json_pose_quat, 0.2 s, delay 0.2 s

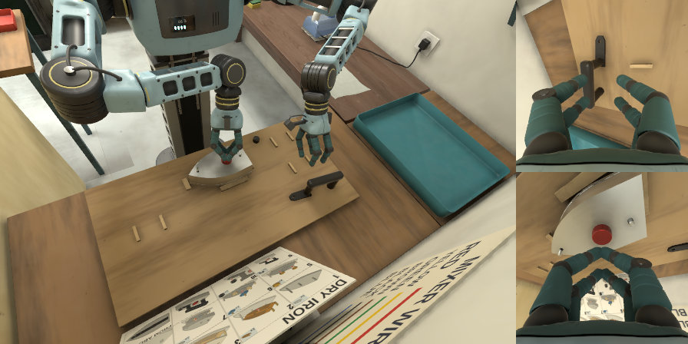R 416 -47 924, 39 -18 -90, 44 90 1, 0, tips 19 -6 129, 19 4 130, -19 5 131, -19 -5 131. L 533 171 934, 43 -6 -90, -89 12 -44, 38, tips 19 27 131, 19 -27 131, -19 -27 131, -19 27 131. Base. Camera 803 -249 1507, -42 36 -83, 49 86 13
{"right": {"position": [0.416, -0.047, 0.924], "rotation": [0.214, 0.220, 0.951, -0.043], "gripper": 0.000, "thumb": [0.019, -0.006, 0.129], "index": [0.019, 0.004, 0.130], "middle": [-0.019, 0.005, 0.131], "ring": [-0.019, -0.005, 0.131]}, "left": {"position": [0.533, 0.171, 0.934], "rotation": [0.147, -0.640, 0.735, -0.170], "gripper": 0.038, "thumb": [0.019, 0.027, 0.131], "index": [0.019, -0.027, 0.131], "middle": [-0.019, -0.027, 0.131], "ring": [-0.019, 0.027, 0.131]}, "base": [0.000, 0.000, 0.000]}

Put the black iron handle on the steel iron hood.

{"right": {"position": [0.418, -0.049, 0.926], "rotation": [0.213, 0.223, 0.951, -0.038], "thumb": [0.019, 0.005, 0.124], "index": [0.019, -0.014, 0.119], "middle": [-0.019, -0.016, 0.118], "ring": [-0.019, 0.016, 0.118]}, "left": {"position": [0.536, 0.171, 0.933], "rotation": [0.145, -0.640, 0.735, -0.168], "middle": [-0.019, -0.026, 0.131]}}
